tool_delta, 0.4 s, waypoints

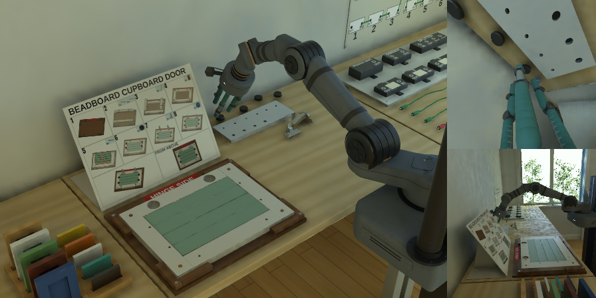R -9 1072 1749, -31 87 39, 53 49 -69, 46. Base. Camera 1906, 0 58 82, 100 0 0

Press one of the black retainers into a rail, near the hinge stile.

R501502513500500500500 B500500500
